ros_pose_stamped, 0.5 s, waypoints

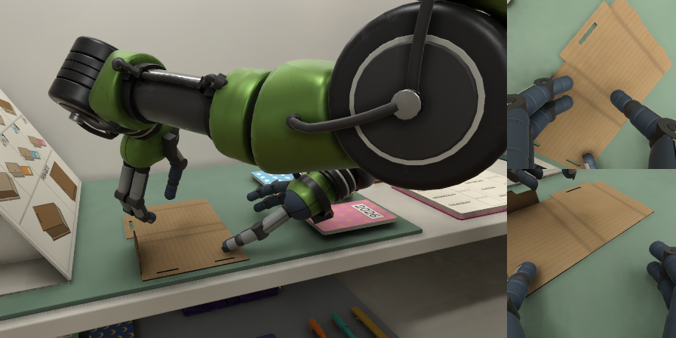R 503 207 30, 65 58 -49, 71 -69 12, 119, tips 0 -69 146, 12 67 146, -12 67 146. L 552 335 71, 34 -9 -94, 47 -85 25, 39, tips 0 29 146, 12 -27 147, -12 -27 147. Base. Camera -37 465 300, 85 -43 -29, -46 -89 -2
right_pose: {position: {x: 0.5025, y: 0.2068, z: 0.0303}, orientation: {x: -0.783, y: -0.363, z: -0.482, w: 0.148}}
right_gripper: {position: 0.1186}
right_thumb: {thumb_x: 0.0000, thumb_y: -0.0687, thumb_z: 0.1456}
right_index: {index_x: 0.0115, index_y: 0.0670, index_z: 0.1465}
right_middle: {middle_x: -0.0115, middle_y: 0.0670, middle_z: 0.1465}
left_pose: {position: {x: 0.5519, y: 0.3346, z: 0.0711}, orientation: {x: 0.948, y: 0.264, z: 0.155, w: 0.089}}
left_gripper: {position: 0.0387}
left_thumb: {thumb_x: 0.0000, thumb_y: 0.0288, thumb_z: 0.1455}
left_index: {index_x: 0.0115, index_y: -0.0273, index_z: 0.1467}
left_middle: {middle_x: -0.0115, middle_y: -0.0267, middle_z: 0.1466}
base: {forward: 0.0000, left: 0.0000, turn_left: 0.000}

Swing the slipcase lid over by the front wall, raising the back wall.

right_pose: {position: {x: 0.5011, y: 0.2058, z: 0.0188}, orientation: {x: -0.781, y: -0.376, z: -0.483, w: 0.125}}
right_gripper: {position: 0.1177}
right_thumb: {thumb_x: 0.0000, thumb_y: -0.0677, thumb_z: 0.1456}
right_index: {index_x: 0.0115, index_y: 0.0671, index_z: 0.1464}
right_middle: {middle_x: -0.0115, middle_y: 0.0671, middle_z: 0.1464}
left_pose: {position: {x: 0.6491, y: 0.3001, z: 0.0622}, orientation: {x: 0.936, y: 0.349, z: 0.009, w: -0.034}}
left_gripper: {position: 0.0394}
left_thumb: {thumb_x: 0.0000, thumb_y: 0.0288, thumb_z: 0.1458}
left_index: {index_x: 0.0115, index_y: -0.0276, index_z: 0.1468}
left_middle: {middle_x: -0.0115, middle_y: -0.0268, middle_z: 0.1462}
base: {forward: 0.0001, left: 0.0000, turn_left: 0.000}
